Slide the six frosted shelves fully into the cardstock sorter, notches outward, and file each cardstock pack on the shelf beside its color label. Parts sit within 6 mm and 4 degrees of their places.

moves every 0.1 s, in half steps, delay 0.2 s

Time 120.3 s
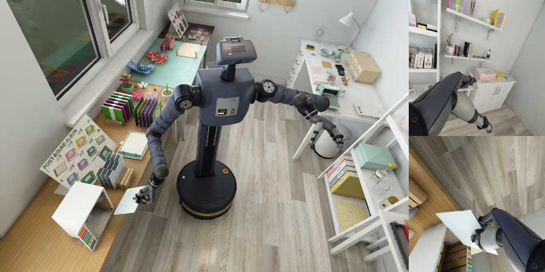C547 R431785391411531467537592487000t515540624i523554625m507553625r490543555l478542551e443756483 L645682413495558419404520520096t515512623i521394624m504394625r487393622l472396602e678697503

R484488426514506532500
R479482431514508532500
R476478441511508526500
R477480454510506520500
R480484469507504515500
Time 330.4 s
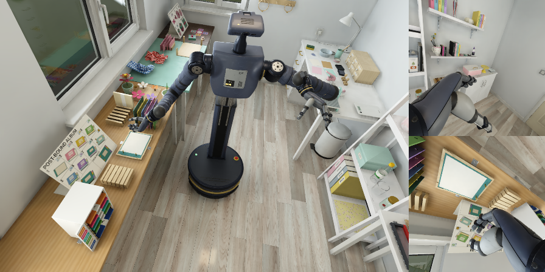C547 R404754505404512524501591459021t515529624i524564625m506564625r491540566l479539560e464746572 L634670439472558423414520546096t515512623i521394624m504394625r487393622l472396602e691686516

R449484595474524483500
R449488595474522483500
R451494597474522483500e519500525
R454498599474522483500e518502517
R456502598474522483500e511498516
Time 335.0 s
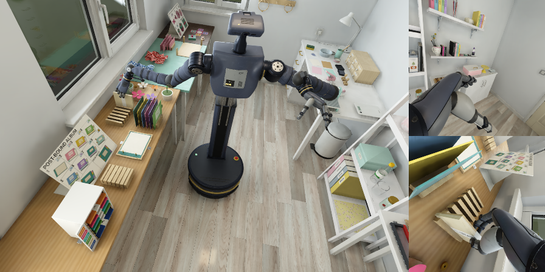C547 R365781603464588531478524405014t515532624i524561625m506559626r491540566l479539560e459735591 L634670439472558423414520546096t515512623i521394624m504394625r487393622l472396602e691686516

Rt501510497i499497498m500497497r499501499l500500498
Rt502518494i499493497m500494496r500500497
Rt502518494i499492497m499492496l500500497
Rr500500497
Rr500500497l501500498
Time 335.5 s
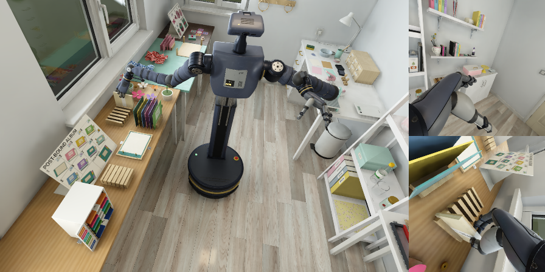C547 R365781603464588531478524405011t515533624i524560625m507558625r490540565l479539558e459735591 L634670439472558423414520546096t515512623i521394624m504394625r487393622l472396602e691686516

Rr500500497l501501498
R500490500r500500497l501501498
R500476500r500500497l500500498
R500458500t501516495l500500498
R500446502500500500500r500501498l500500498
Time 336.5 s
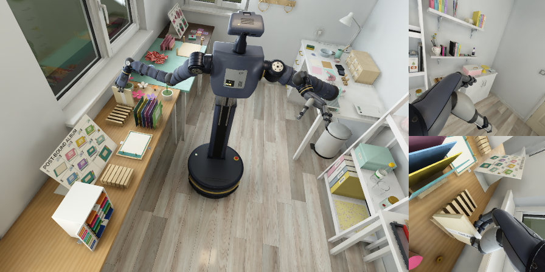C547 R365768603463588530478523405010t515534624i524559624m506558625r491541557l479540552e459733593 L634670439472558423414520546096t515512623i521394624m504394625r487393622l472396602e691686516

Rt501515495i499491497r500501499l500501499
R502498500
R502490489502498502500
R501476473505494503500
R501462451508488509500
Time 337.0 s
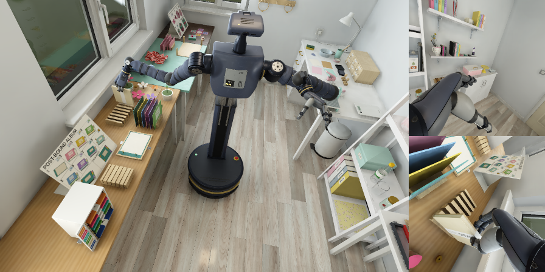C547 R365767602463588531478524405010t515534624i523560625m506558625r490542556l478542551e459733593 L634670439472558423414520546096t515512623i521394624m504394625r487393622l472396602e691686516

R502456426512482512500
R507456407517476515500
R511460396519474517500e510520480
R516466393519474517500e510520478
R520472392521472516500e511518482
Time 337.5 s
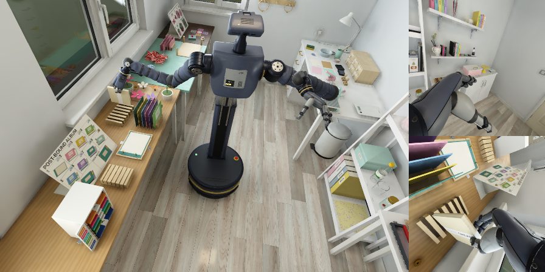C547 R365757585450580534490533406010t515534624i523560625m506558625r490542556l478542551e461736591 L634670439472558423414520546096t515512623i521394624m504394625r487393622l472396602e691686516

R526478393521472516500
R531486394521472516500
R537490395523472516500
R541496396523474516500
R545502398523474516500e508510486
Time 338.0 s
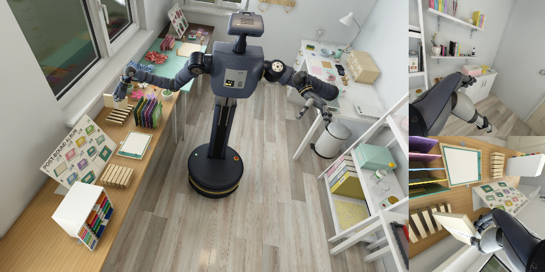C547 R371751556430564533506551414010t515534624i523560625m506558625r490542556l478542551e464740587 L634670439472558423414520546096t515512623i521394624m504394625r487393622l472396602e691686516

R550508399523474516500e505512483
R554512402523474516500t500515495i499491497r500501500e503508485
R559516405525476515500
R562520409523478516500
R564524410523478516500
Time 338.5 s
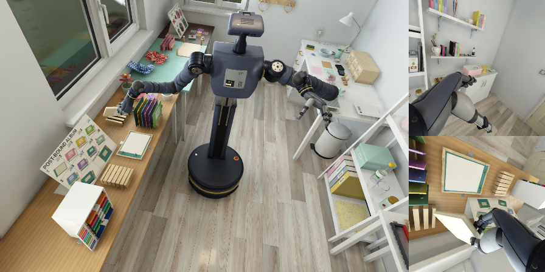C547 R385753526414543527516573434010t515534624i524559625m506558625r490543556l478542551e465743583 L634670439472558423414520546096t515512623i521394624m504394625r487393622l472396602e691686516

R567528414523478516500
R569532415524478518500e499512465
R572534419524480518500
R575536422521480516500
R575540426521480516500t499516495i498491497m500493498
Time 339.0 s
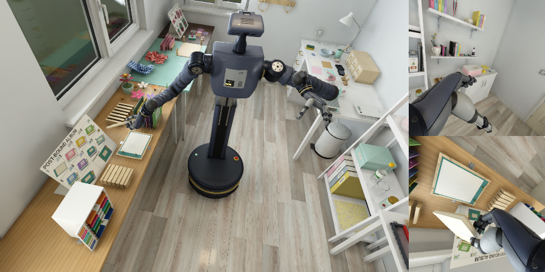C547 R402760502404524516515588455010t515534624i524559625m506558625r490543556l478542551e464746575 L634670439472558423414520546096t515512623i521394624m504394625r487393622l472396602e691686516

R576542428521482516500
R576542430522482518500
R579544432520482519500
R579544434520482519500
R581544435518484519500e540522441
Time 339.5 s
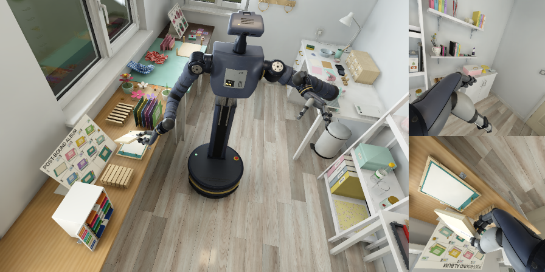C547 R421770484400508504507596473010t515533624i523559625m506557625r490543556l478542551e466749564 L634670439472558423414520546096t515512623i521394624m504394625r487393622l472396602e691686516

R582546437518484519500e546520442
R582546437518482519500
R582546439518482521500
R582546439516482521500
R580544442516482521500
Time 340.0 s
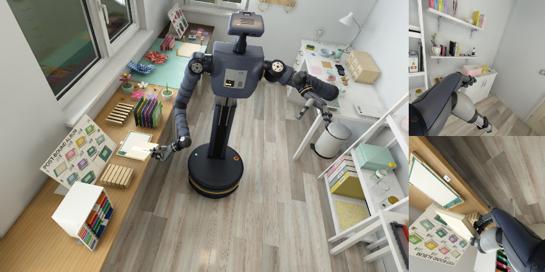C547 R442781466401491488492599490010t515533624i523559625m506557625r490543556l478542551e476754548 L634670439472558423414520546096t515512623i521394624m504394625r487393622l472396602e691686516

R575540445516482521500
R564532453514484518500
R548522464509488513500
R528512478506492509500
R513504491
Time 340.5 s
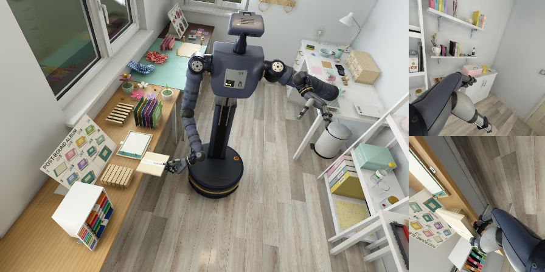C547 R463792450408475471473596501010t515533624i523559625m506557625r490543556l478542551e491754530 L635671439472558423414520546096t515512623i521394624m504394625r487393622l472396602e691686516

hold
hold
hold
B502500500
B509500500
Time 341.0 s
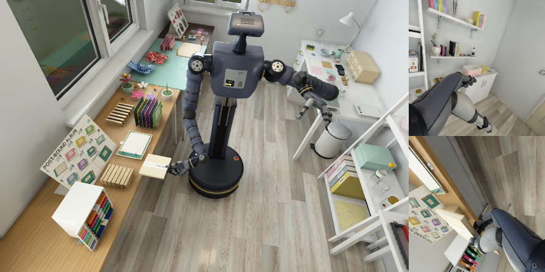C547 R465793449409474469472596502010t515533624i523559625m506557625r490543556l478542551e493754528 L634670439472558423414520546096t515512623i521394624m504394625r487393622l472396602e691686516

B520500499
B530500498
B540500498
B548500497
Rt498517494m500494497 B555500497
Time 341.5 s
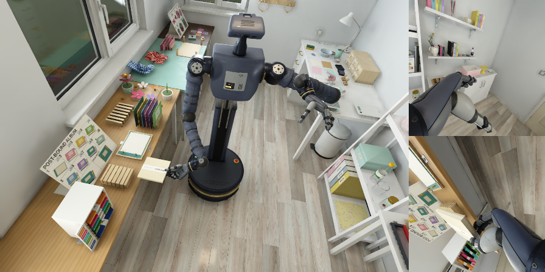C547 R464792440409474469472596502010t515533624i523559625m506557625r490543556l478542551e492754521 L634670430472558423414520546096t515512623i521394624m504394625r487393622l472396602e690686508

B561500496
B565500497
B568500496
B569500496
B568500496
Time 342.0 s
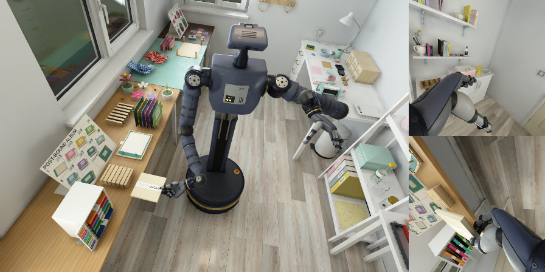C547 R461792409408474470472596502011t515533624i523559625m506558625r490543556l478542551e490754492 L630670397471558423414520547096t515512623i521394624m504394625r487393622l472396602e688686477

B565500497
B561500497
B555500497
B548500497
B540500498
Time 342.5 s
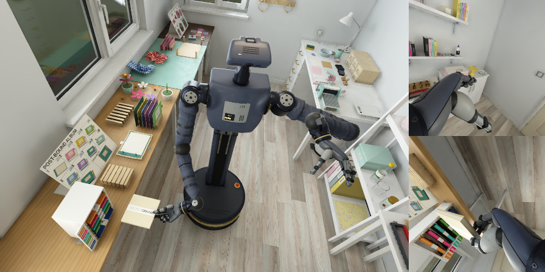C547 R456793372408474471472596503011t514533624i523559625m506558625r490543556l478542551e486754451 L625671358470558424415520548096t515512623i521394624m504394625r487393622l472396602e684686434

B531500498
B520500499
B510500500
hold
hold
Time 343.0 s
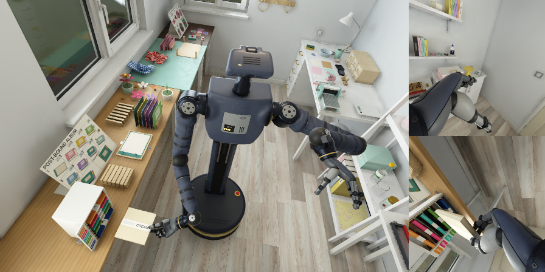C547 R454793358408474472472596503011t514533624i523559625m506558625r490543556l478542551e484754438 L623671342470558424415520549096t515512623i521394624m504394625r487393622l472396602e682686419

hold
hold
R500500498500500502500
hold
hold
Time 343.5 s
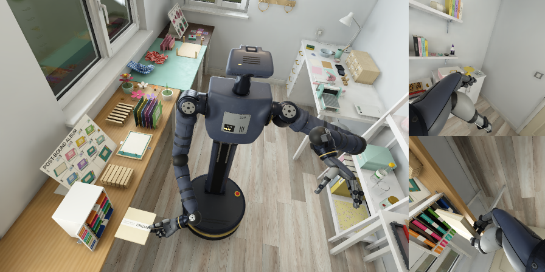C547 R454793358408474472472596503011t514533624i523559625m506558625r490543556l478542551e484754437 L623670343470558424415520549096t515512623i521394624m504394625r487393622l472396602e682686419

R483504505
R463510509500498502500
R450516514500496502500
R448518514500496502500
R446516515500496502500
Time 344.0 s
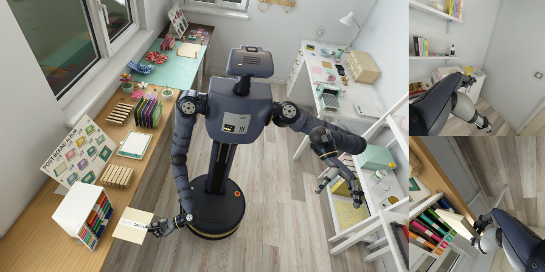C547 R449794359408473471471596503010t514533624i523559625m506558625r490543556l478542551e482754438 L624671343470558424415520549096t515512623i521394624m504394625r487393622l472396602e682686419

R446516515
R448516514500498502500
R453514511501496504500
R465510509t499517494m500495498
R479504506
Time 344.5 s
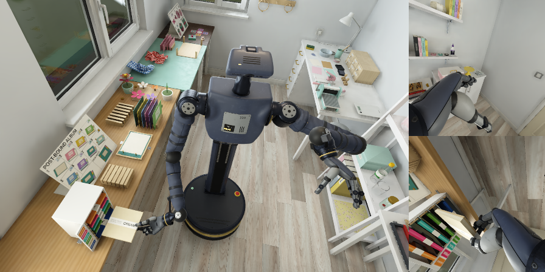C547 R435799363409472468470595502010t514533624i523559625m506558625r490543556l478542551e474753442 L623670343470558424415520549096t515512623i521394624m504394625r487393622l472396602e682686419

R488500502
R492498502
hold
hold
hold
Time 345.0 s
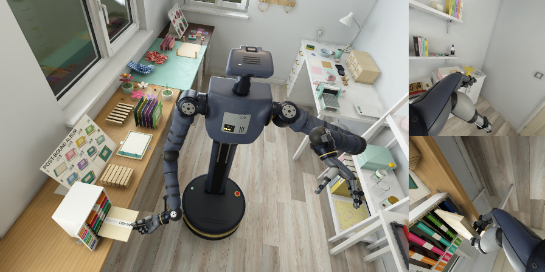C547 R430800364410472467470595502011t514533624i523559625m506558625r490543556l478542551e471753444 L624671343470558424415520549096t515512623i521394624m504394625r487393622l472396602e682686419

R496498503
R493498503
R491498504498500500500
R489498504
R489498504
R489500504
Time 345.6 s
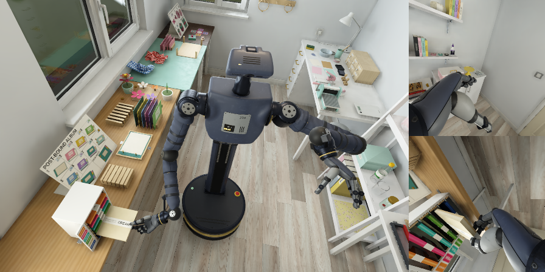C547 R428800365410472467470595501011t514533624i523559625m506558625r490543556l478542551e470753445 L623670343470558424415520549096t515512623i521394624m504394625r487393622l472396602e682686419

R490500502
R488498502
R488496502
R488498502
R492500502
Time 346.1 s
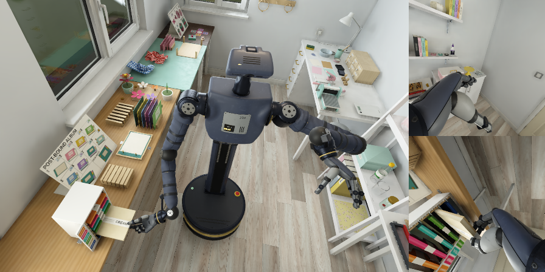C547 R426800365410472467470595501011t514533624i523559625m506558625r490543556l478542551e469752445 L623671343470558424415520549096t515512623i521394624m504394625r487393622l472396602e682686419

R496498501t500517493
hold
hold
hold
R480500504
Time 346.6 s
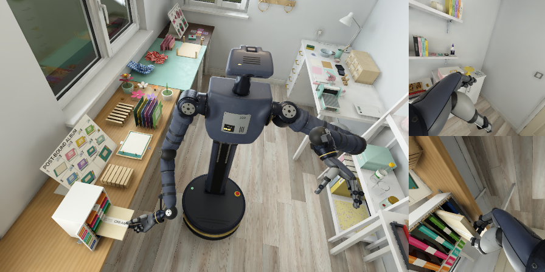C547 R424800366410472467470595501010t514533624i523559625m506558625r490543556l478542551e468752445 L623670343470558424415520549096t515512623i521394624m504394625r487393622l472396602e682686419

R461502508
R447502510
R445502511
R443502511498500502500
R443502511
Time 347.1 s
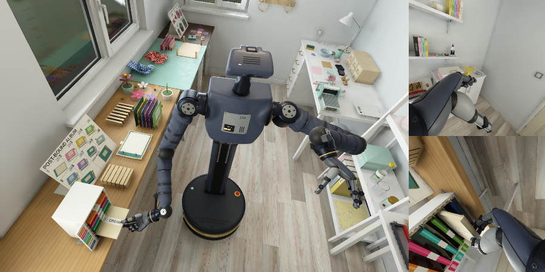C547 R416801367410472467470595501010t514533624i523559625m506558625r490543556l478542551e465751446 L623670343470558424415520549096t515512623i521394624m504394625r487393622l472396602e682686419

R449502510
R455502509
R467502506
R478500504
R490498502
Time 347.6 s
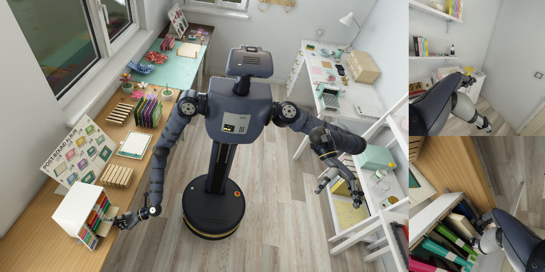C547 R402802370410471468469595501010t514533624i523559625m506558625r490543556l478542551e459749447 L623670343470558424415520549096t515512623i521394624m504394625r487393622l472396602e682686419

hold
hold
hold
R500500502500500500500t500509497i499495498m500497499
Rt500501500i500499500m500499500
Rt500499500i500502500m500502500
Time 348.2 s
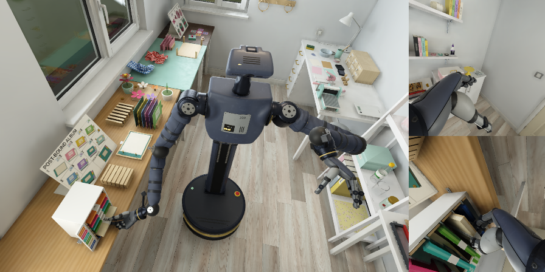C547 R400802370410471468469595501010t514533624i523559625m506558625r490543556l478542551e458748447 L623670343470558424415520549096t515512623i521394624m504394625r487393622l472396602e682686419

Rt500498500i500503500m500503500
Rt500498500i500503500m500503500
Rm500502500
Rt500500499
Rt501500500i500501500m500503500r500499502l501498502
R512500498r500498506l500499503
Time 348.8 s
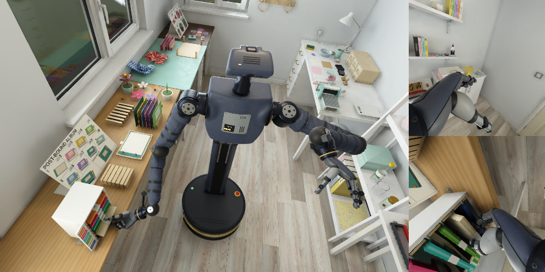C547 R400802370410471468469595501018t514530624i523563625m506562625r490543556l478542551e458748447 L623670343470558424415520549096t515512623i521394624m504394625r487393622l472396602e682686419

R527500495t500499501r500499504l501498506
R539498492r500499503l500499504
R539494490r500500502
R528486488l500500502
R513476485r500500502
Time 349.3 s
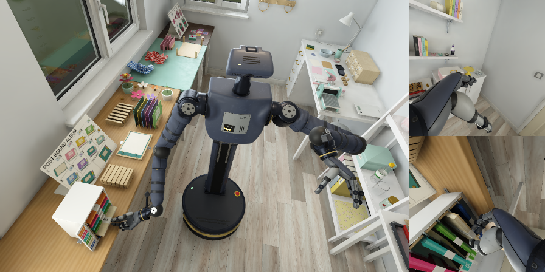C547 R406801369410471468469595501020t515529624i523564625m506564625r490541561l479540556e460749447 L624671343470558424415520549096t515512623i521394624m504394625r487393622l472396602e682686419

R494476491r500500502l500500502
R475488499
R466498504r500500502
R462498505l501500501
R467498506i501501501
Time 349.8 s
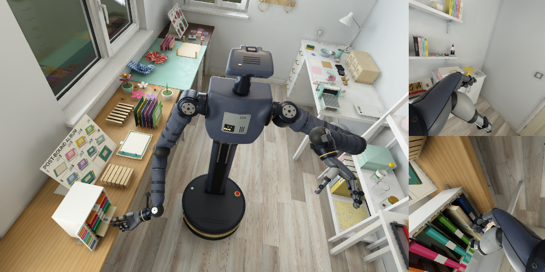C547 R406797367410471468469595501020t515529625i523563625m506564625r490541564l478540559e459749447 L624670343470558424415520549096t515512623i521394624m504394625r487393622l472396602e682686419

R476500505r500499501
R486500503
R494500501i500501500
Ri500502500
hold
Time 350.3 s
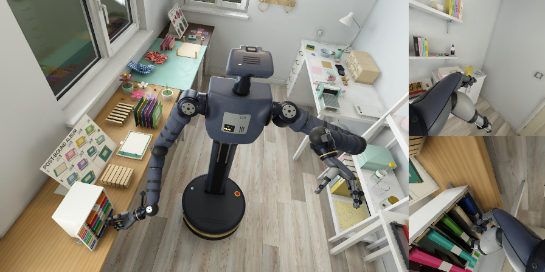C547 R400797368410471467469595500020t515529625i524563626m506564625r490540566l479540559e456747447 L624671343470558424415520549096t515512623i521394624m504394625r487393622l472396602e682686419

hold
R518500497t500492500i500511500m500508500
R540498494t500490500i500515500m500510500
R559496489i500511500
R569492487i500503500
R573480486i500498500
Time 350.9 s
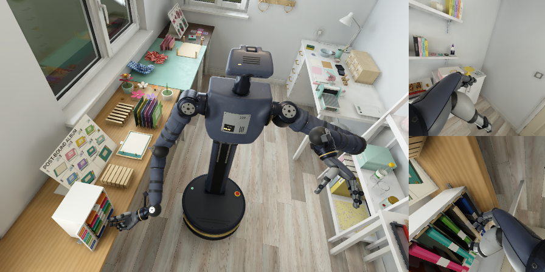C547 R405797367410471468469595501037t515522625i523575625m506572625r490540566l479540559e458748447 L623670343470558424415520549096t515512623i521394624m504394625r487393622l472396602e682686419

R573468488
R571460488
R571458488
R563460488
R553466490
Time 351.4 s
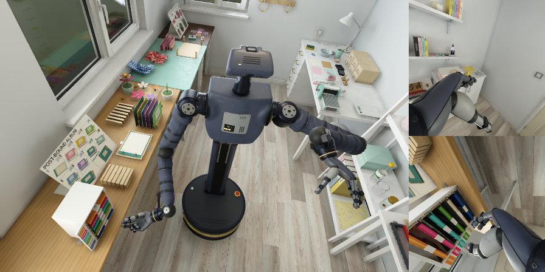C547 R424789364410472467470595501040t515519625i523574625m506574625r490540566l479540559e464751447 L623670343470558424415520549096t515512623i521394624m504394625r487393622l472396602e682686419

R537474493
R524482495
R514490497
R510494498
hold
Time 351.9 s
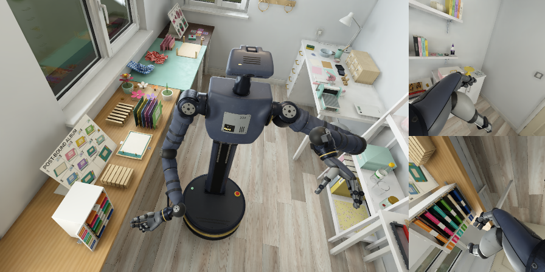C547 R435782362410471467470595501040t515519625i523574625m506574625r490540566l479540559e468752446 L624670343470558424415520549096t515512623i521394624m504394625r487393622l472396602e682686419

hold
hold
hold
hold
hold
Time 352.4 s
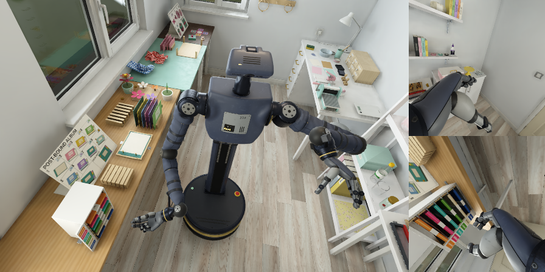C547 R436782361410471468469595501040t515519625i523574625m506574625r490540566l479540559e469752446 L624670343470558424415520549096t515512623i521394624m504394625r487393622l472396602e682686419

R498500500
hold
hold
hold
hold
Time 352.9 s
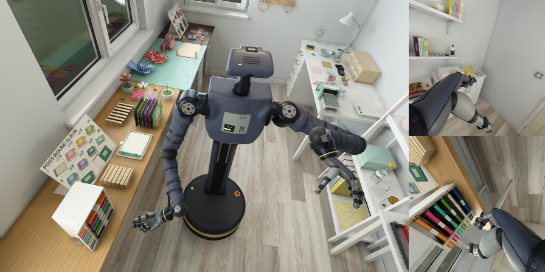C547 R436782361410471468469595501040t515519625i523574625m506574625r490540566l479540559e469752446 L624670343470558424415520549096t515512623i521394624m504394625r487393622l472396602e682686419

done
